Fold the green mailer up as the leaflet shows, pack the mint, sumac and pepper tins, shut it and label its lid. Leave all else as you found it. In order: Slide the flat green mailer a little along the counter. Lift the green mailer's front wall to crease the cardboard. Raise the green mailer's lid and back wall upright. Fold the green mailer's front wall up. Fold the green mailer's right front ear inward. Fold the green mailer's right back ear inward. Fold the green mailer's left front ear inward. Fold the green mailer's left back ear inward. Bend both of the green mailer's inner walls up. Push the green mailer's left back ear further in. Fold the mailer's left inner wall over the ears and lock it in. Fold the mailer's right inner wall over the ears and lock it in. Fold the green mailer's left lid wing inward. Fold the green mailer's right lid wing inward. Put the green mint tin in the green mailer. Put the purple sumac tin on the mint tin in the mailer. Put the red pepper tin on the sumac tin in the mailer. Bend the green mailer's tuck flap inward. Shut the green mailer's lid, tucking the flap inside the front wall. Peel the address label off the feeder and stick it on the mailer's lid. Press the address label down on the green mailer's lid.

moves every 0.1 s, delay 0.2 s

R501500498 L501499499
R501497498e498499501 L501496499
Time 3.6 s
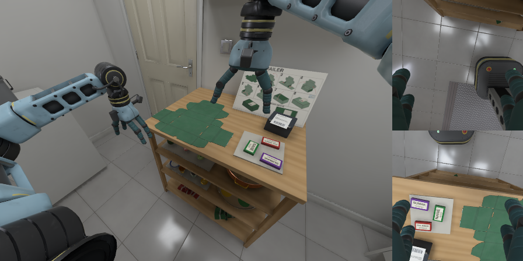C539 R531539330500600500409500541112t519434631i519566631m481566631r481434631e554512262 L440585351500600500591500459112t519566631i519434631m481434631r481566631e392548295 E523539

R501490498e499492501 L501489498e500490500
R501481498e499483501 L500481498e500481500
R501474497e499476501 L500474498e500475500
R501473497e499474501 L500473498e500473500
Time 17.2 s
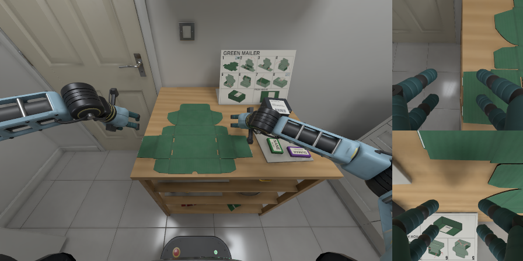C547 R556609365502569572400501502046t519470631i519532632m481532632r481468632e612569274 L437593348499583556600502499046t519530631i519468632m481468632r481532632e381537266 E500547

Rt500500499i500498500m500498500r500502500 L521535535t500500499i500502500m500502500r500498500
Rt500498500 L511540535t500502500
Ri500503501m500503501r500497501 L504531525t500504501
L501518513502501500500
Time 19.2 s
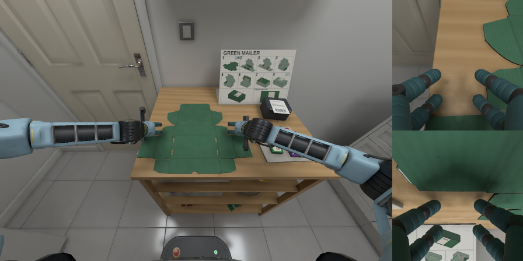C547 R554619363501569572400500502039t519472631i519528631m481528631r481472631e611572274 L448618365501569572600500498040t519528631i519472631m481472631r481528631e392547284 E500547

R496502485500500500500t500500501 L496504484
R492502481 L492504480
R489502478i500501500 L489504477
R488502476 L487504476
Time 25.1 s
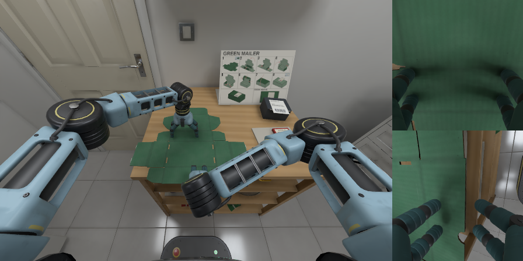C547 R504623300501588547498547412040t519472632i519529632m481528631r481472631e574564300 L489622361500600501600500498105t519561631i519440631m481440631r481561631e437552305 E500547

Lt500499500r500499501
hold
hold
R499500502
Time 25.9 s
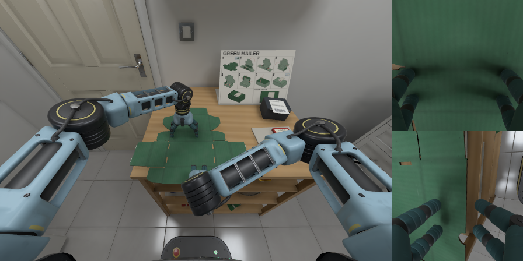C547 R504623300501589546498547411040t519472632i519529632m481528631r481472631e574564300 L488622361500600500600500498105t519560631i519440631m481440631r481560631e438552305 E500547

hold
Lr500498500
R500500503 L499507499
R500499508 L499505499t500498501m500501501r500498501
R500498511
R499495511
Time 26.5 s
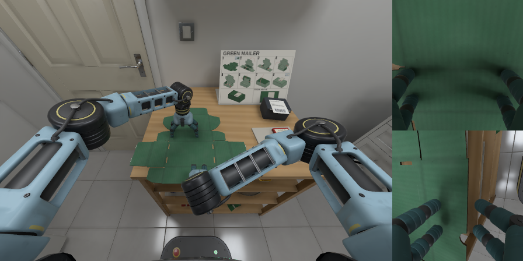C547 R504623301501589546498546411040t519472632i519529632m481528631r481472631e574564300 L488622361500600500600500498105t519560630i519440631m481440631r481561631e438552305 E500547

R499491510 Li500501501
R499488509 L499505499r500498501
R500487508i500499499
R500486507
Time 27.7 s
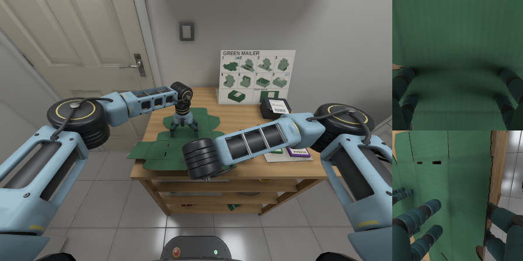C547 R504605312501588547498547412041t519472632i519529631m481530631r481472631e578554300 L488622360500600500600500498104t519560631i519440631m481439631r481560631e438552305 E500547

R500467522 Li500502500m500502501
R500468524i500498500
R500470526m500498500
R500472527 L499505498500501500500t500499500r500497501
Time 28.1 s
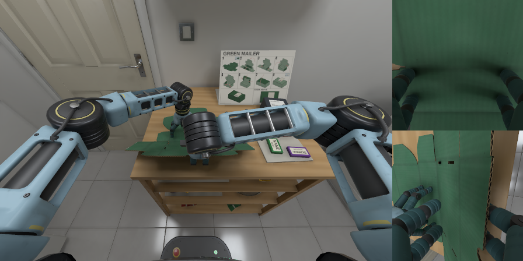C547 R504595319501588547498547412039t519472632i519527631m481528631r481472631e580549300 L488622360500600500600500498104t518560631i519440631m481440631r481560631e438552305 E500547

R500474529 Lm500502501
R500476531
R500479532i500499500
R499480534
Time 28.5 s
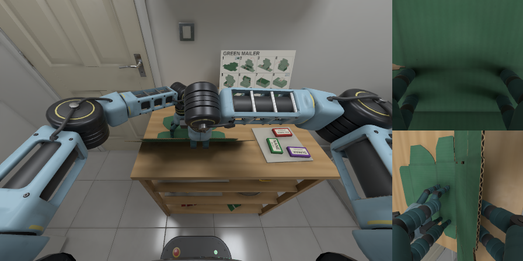C547 R505586328501588547498547412039t519472632i519527631m481528631r481472631e580545299 L488622360500600500600500498104t518560631i519440631m481440631r481560631e438552305 E500547

R499484529
R499490518
Rm500499500
Li500501501r500497502
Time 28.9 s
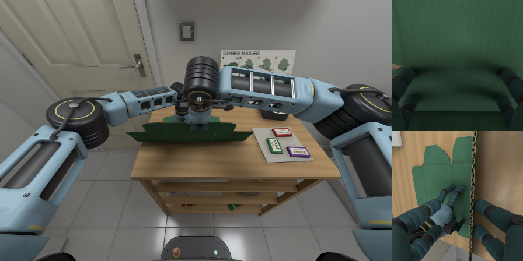C547 R505580338501589546498546411039t519472632i519528631m481528631r481472631e578543299 L488622360500600500600500498104t518560631i519440631m481440631r481560631e438552305 E500547

R500503493 Lt500499500
R500509481i500499500
R500515469 Lr500497501
R500518462
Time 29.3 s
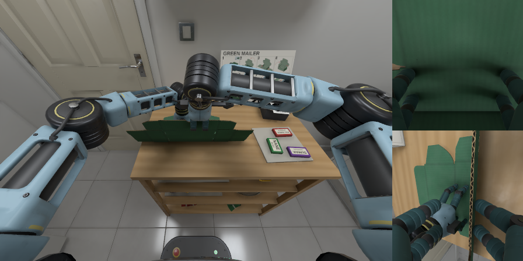C547 R505579338501588547498547412039t519472632i519528631m481528631r481472631e578543299 L488622360500600500600500498104t518560631i519440631m481440631r481560632e438552305 E500547

R500521461
R500524463 Li500501500
R500528465 Lt501499500m500503501
R500532468i500501500 Lr500497500
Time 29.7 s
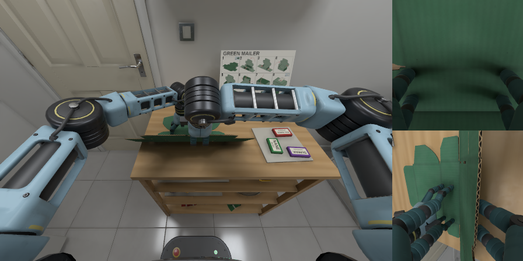C547 R505585327501588548498548412039t519472632i519528631m481528631r481472631e580545299 L488622360500600500600500498104t518560631i519440631m481440631r481560632e437552305 E500547

R499534470m500501500
R499535470
R499529475
R500518484 Lt500500501
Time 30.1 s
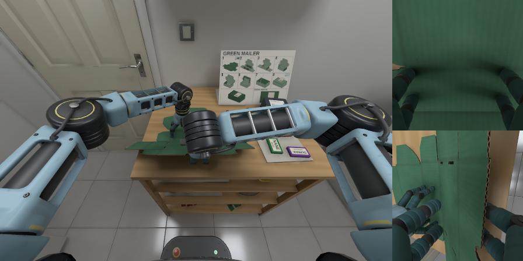C547 R504596316501588548498548412039t519472632i519528631m481528631r481472631e579549299 L488622360500600500600500498104t519560631i519440631m481440631r481560631e438552305 E500547

hold
Lt499500501
hold
Lr500497501
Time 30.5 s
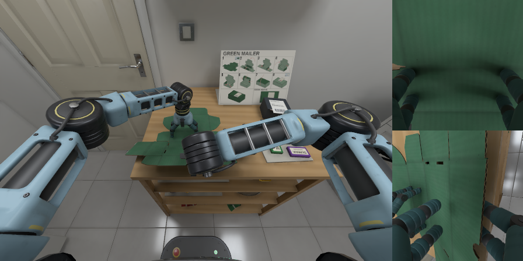C547 R504601311501588547498547412040t519472632i519528631m481528631r481472631e578552300 L488622360500600500600500498104t519560631i519440631m481440631r481560631e438552305 E500547

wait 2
Rt499488500i500511500m500511500r500489500 L500487499t500490499i500512500m500513500r500486500
Rt499476500i500523500m500523500r500477500 L499468499m500512500r500487500
Rt500470499i500530500m500530500r500470500 L497451500500500498500t500490500i500511500m500511500r500488500
R499500498t500479499 L492444499500499495500t500489500i500511500m500511500r500488500
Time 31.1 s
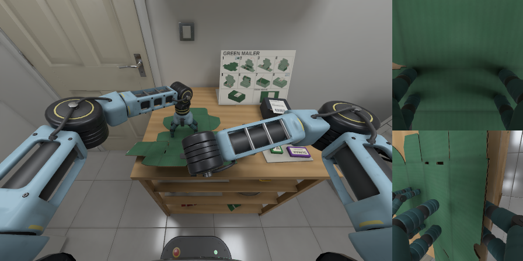C547 R504602311501588547498547412051t519466632i519533631m481533631r481467631e579552299 L488620360500600500600500498093t519555632i519445631m481446632r481554631e437551304 E500547

R497506498499500500500 L481448501501497487500t500488500i500512500m500511500r500488500
R495512499497500500500r500494499 L468454504501496478500t500489500i500511500m500511500r500488500
R494517500496500500500 L459458506501495472500t500490500i500510500m500510500r500495500
R493519501496500500500 L454462507501494468500t500495500i500505500m500504500r500495500
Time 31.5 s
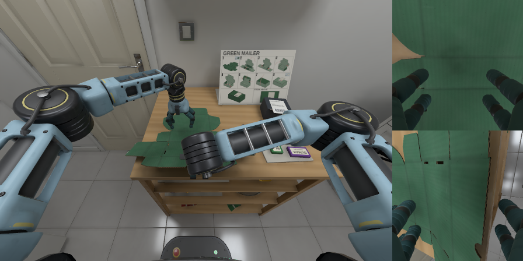C547 R504603311501589546498546411102t518441631i519559631m481559631r481442631e578553300 L485604360508600501600492499066t519541631i519459631m481459631r481540631e431544303 E500547

R492519500 L452474510502493466500t500499500i500501500m500501500r500499500
R491518499498500500500 L451488512503492464500t500490498i500516497m500516497r500482497
R489517499 L449501514504491463500t500499500i500501500m500502500r500499500
R488517499 L448510516505491462500t500491499i500514498m500513498r500487498
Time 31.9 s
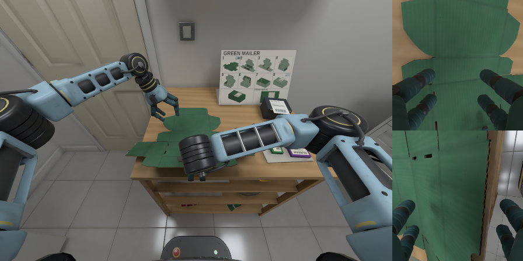C547 R502609311501590543498543410103t518440631i519560631m481560631r481440631e577556300 L472593364542591504590458505054t519535631i519465631m481465631r481534631e411545297 E500547

R487517499 L447514517506490462500t500503501i500495501m500495501r500506501
R487517499 L450517518507490462500t500503500
R488516499 L467524519509490462500
R489517498 L486533519510490462500i500496500
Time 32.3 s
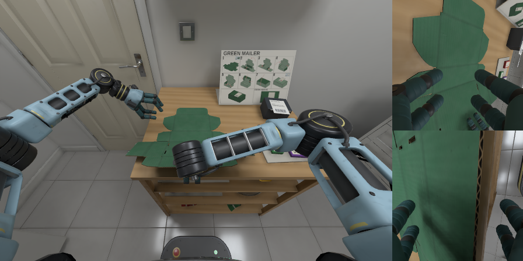C547 R498615311501591542498542409103t518440631i519560631m481560631r481440631e573559300 L457595369575565513564424510041t519529631i519473631m481472631r481527631e398557289 E500547

R492518497 L498543517510491462500
R493518497 L502547514510493464500
R494519496 L502538507508495474500
R494519496
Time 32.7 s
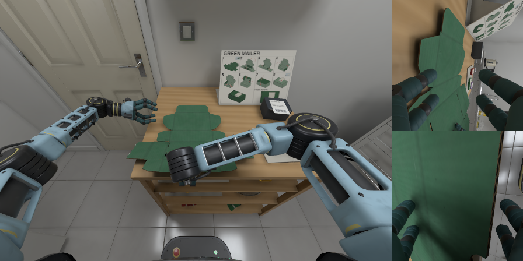C547 R494620311501591542498542409103t518440631i519560631m481560631r481440631e569562301 L452604376593527524526404506050t519533631i519467631m481467631r481533631e400572287 E500547

R496517496 L503509498502498494500
R498516496
R500514497 L502500498
R501514498
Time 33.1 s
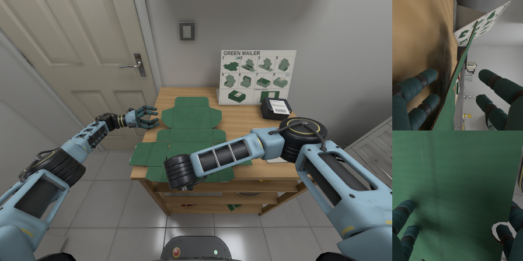C547 R492626310501591542498542409103t518440631i519560631m481560631r481440631e566565301 L452611378595509528509400502050t519533631i519467631m481467631r481533631e411581290 E500547

hold
hold
R501505500r500503501
Rr500504502
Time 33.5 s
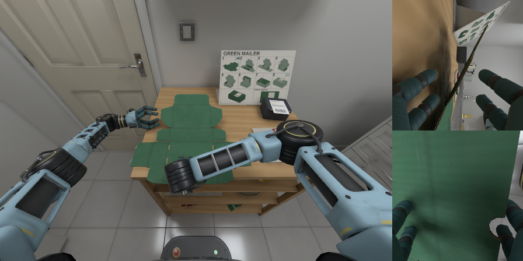C547 R492630310501590543498543410106t518437630i519560631m481560631r481437630e565567301 L452611378595508529508400502050t519533631i519467631m481467631r481533631e411581291 E500547

Rt500504502r500505502
Rt500505502r500506502
Rt500506502
Rr500507502
Rt500507502r500507502 L502499500
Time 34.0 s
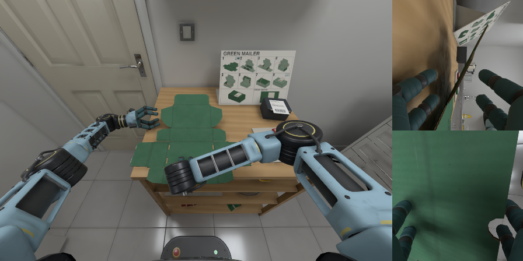C547 R492630310501590544498544410106t518437630i519560631m481560631r481437630e565567301 L452611378595509529508400502050t519533631i519467631m481467631r481533631e412581291 E500547

Rr500508503
Rt500507502
Rt500507502r500508503
Rt500508502
Rr500509502
hold
Rt500508502r500509502 L508500501
Rr500509502 L521501504
L534501505
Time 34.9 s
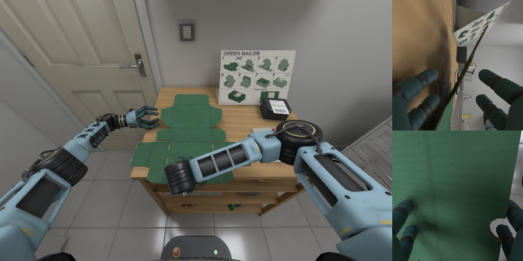C547 R492630311501590545498545410104t519439631i519560631m481560631r481439631e565567301 L452611378595509529508400502050t519533631i519467631m481467631r481533631e412581291 E500547

L542500504
Rr500509503 L544500502
Rt500508503r500510503 L545500500
L537498498503500501500e499503499
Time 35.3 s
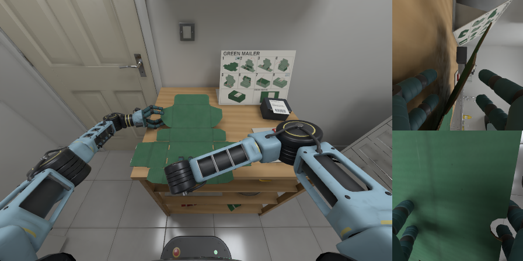C547 R492630311501590545498545411104t519439631i519560631m481560631r481439631e565567301 L461612380595509529508400502050t519533631i519467631m481467631r481533631e414582292 E500547

L524493495510502503500
Rt500509502 L512489492516504504500
L504486490520505505500
Rr500510502 L502485489521505506500
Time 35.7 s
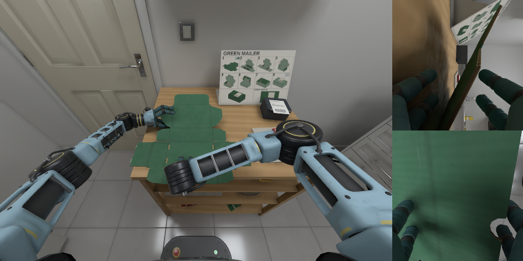C547 R492629311501589545498545411104t519439631i519560631m481560631r481439631e565567301 L473611379595509528510400498050t519533631i519467631m481467631r481533631e413583291 E500547

L501485489521505506500
Rr500510502 L502485488521506506500
L501486486521508505500
L502487484520510504500
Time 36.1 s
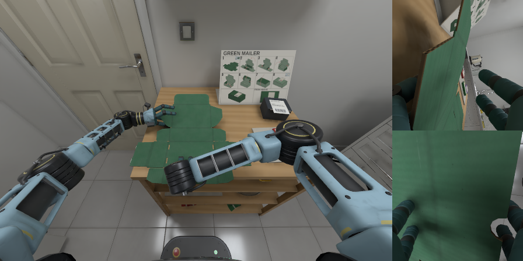C547 R492629311501589545498545411104t519440631i519560631m481560631r481440631e565567301 L474606376596509525515404475050t519533631i519467631m481467631r481533631e409583289 E500547

L501488482520512504500
L502489480519513504500
L502489478519513503500
L502488477519512503500
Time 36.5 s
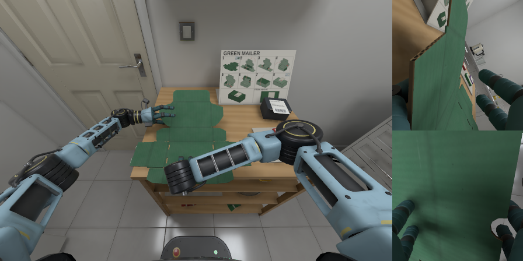C547 R492629311501589545498545411103t519440631i519560631m481560631r481440631e565567301 L474602371598508518516413452050t519533631i519467631m481467631r481533631e407582288 E500547

L502487475520511503500
L502487474520509503500m500501499
L502489473519508503500i500501500
Rr500510503 L502490472519508504500
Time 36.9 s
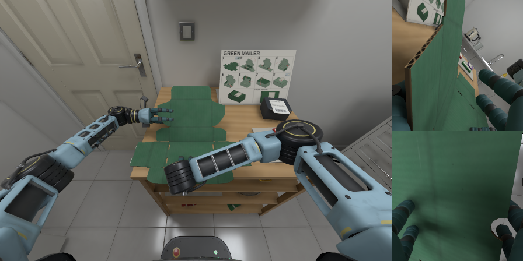C547 R492629311501589545498545411103t519440631i519560631m481560631r481440631e565567301 L474598364599509507511427433050t519533631i519467631m481466632r481533631e404581286 E500547

L501491472519507504500
L501493471519506504500m500504500
L501495471517505503500m500505500e482496483
L501497470516505503500e482495482
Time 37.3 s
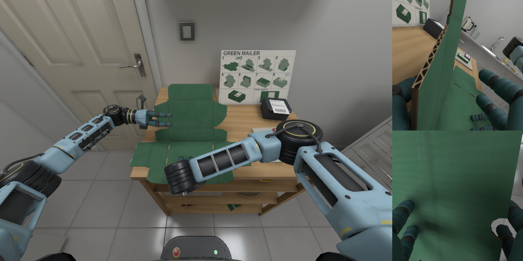C547 R492629311501589545498545411103t519440631i519560631m481560631r481440631e565567301 L474595355599512501508444417050t519533631i519467631m481464631r481533631e398581281 E500547

L501498470515504503500m500506500
L501501470514503503500m500506499
L501503471513503503500m500506499
Rr500511502 L501506471512503503500m500506499
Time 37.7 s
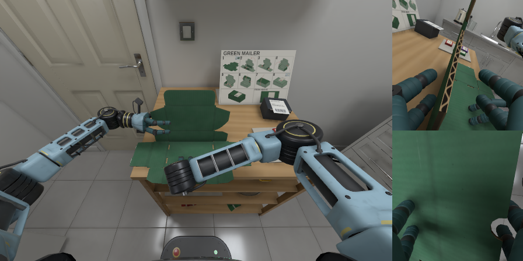C547 R492629311501589545498545411103t519440631i519560631m481560631r481440631e565567301 L474594346599516499505462408050t519533631i519467631m481465631r481533631e392579275 E500547

Rt500508501 L501507472511503503500m500506500
L501509472510503502500
L501511473509503502500
L501513474508502502500
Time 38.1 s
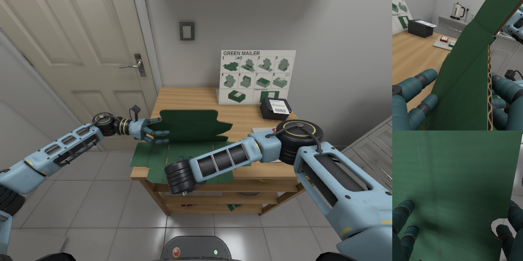C547 R492629311501589545498545411103t519440631i519560631m481560631r481440631e565567301 L474596337598519499504476403050t519533631i519467631m481466631r481533631e387578269 E500547

L501515476506502502500m500506499
L501518477505502502500e495504485
Rt500507503e501499500 L501520479504502501500e500514484
L500518483503501501500e502517485
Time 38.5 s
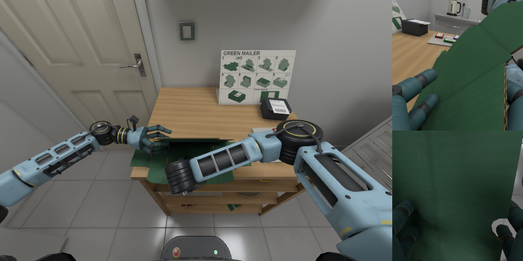C547 R492629311501589545498545411103t519440630i519560631m481560631r481440631e565567301 L474600329598521499502486401050t519533631i519467631m481466631r481533631e383578263 E500547

L500513489m500509499e503514490
Lt500500501m500511499
Lm500513499
Rr500511503 Lm500515499
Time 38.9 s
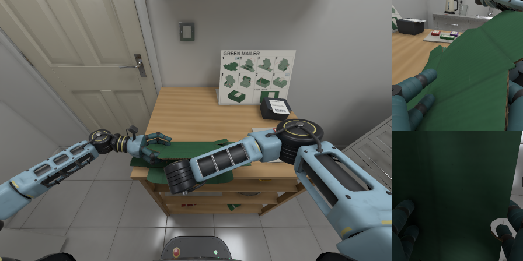C547 R492629311501590545498545411104t519439631i519560631m481560631r481440631e565566301 L474604324598522500501493400050t518533631i519467631m481462631r481533631e383581258 E500547

Lt501499500m500516499
Rt501509502 Lm500517499
Lm500518498
Lm500519498
Rt500509502 Lt500499499m500520498
Lm500521497
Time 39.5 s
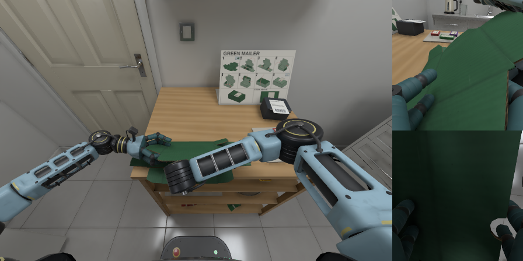C547 R492629311501589545498545411104t519440631i519560631m481560631r481440631e565566301 L474604324598522500501494400051t519534631i519467631m481462631r481533631e383582258 E500547

Lt500498499m500521497
Rr500512503 L501500502493500500500m500522497
L500490512491500500500
L500482522489500499500m500523496
L501477530489499498500t501497500m500522496
L501477535489499497500
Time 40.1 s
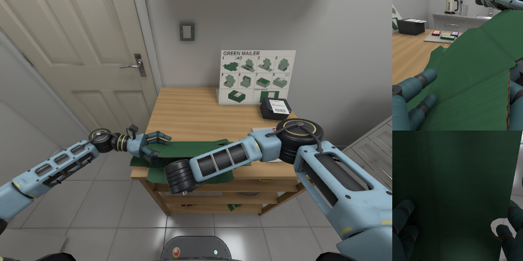C547 R492629311501589545498545411104t519440631i519560631m481560631r481440631e565566301 L474603326598522499501491400051t518534631i519467631m481466632r481533631e384582259 E500547

L501480539489498496500m500513496
L498485540490498496500m500508497
L493490538492498496500m500503499
L483495531494499498500t499501500m500498500
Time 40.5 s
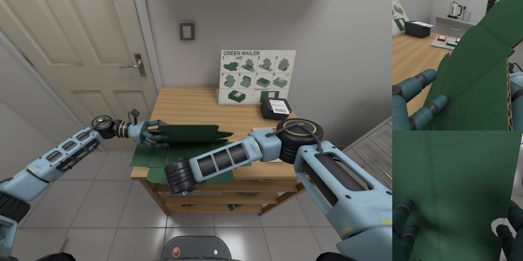C547 R492629311501589545498545411103t519440631i519560631m481560631r481440631e565566301 L474596337598518498502480402048t519531631i519467631m481480629r481533631e388584266 E500547

L472498520m500494501
L471499510498499500500t499502500m500491502
L480499503m500489502
Lm500490502
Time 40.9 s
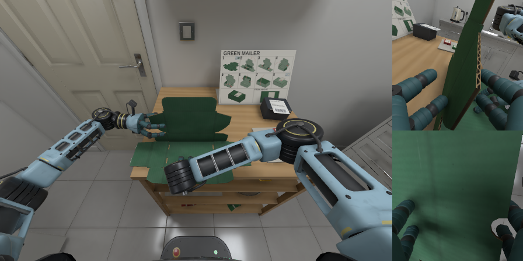C547 R492629311501589545498545411103t519440631i519560631m481560631r481440631e565566301 L468595346599516498502473404049t519532631i519467631m481478629r481533631e393584273 E500547

hold
hold
Rt499508502
hold
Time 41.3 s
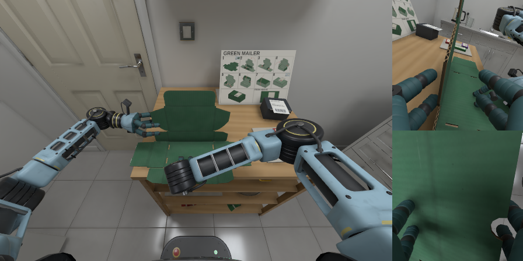C547 R492629311501589545498545411103t519440631i519560631m481560631r481440631e565566301 L464594347599516498503473404050t518533631i519467631m481468631r481533631e393584273 E500547

L495500500
L482500500
L469499500500500501500
L461499501
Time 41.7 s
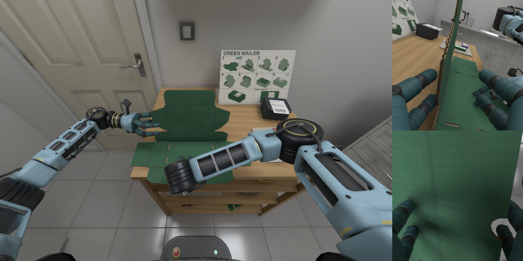C547 R492629311501589545498545411103t518440631i519560631m481560631r481440631e565566301 L463594347599516498503473404050t518533631i519467631m481467631r481533631e392584273 E500547

L463499501
L475499500
hold
Rt500508502
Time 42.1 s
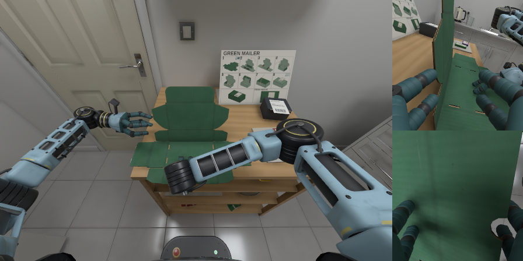C547 R492629311501589545498545411103t518440631i519560631m481560631r481440631e565566301 L451594347599517499503473404050t518533631i519467631m481467631r481533631e391582272 E500547

Rt501508501
hold
L500500499499500501500t500503500i500496500m500497500r500504500
L498497496490493508500t500515500i500484500m500485500r500516500
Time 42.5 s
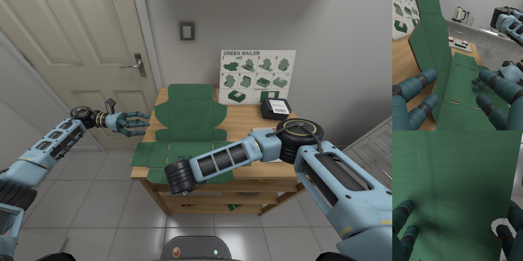C547 R492629311501589545498545411103t519440631i519560631m481560631r481440631e565566301 L449594347599517498503473404050t518533631i519467631m481467631r481533631e390581272 E500547

Rt500507502r500512502 L496493492479484517500t500518500i500481500m500481500r500519500
L494490488470477524500
L493488485465473527500
R502505499 L492488485463472528500
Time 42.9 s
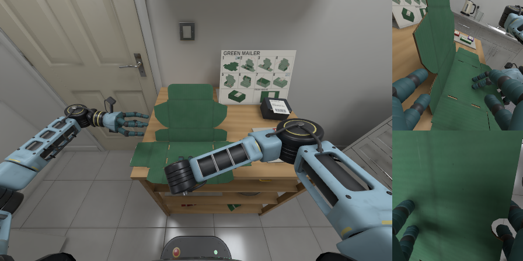C547 R492629311501589545498545411103t519440630i519560631m481560631r481440631e565566301 L448594346596528505516461409079t518548631i519453631m481453632r481547632e387579269 E500547

Rt500508503r500512503 L492487486463471529500
L492487487463471529500
L493487488463471530500
L493488489463471530500
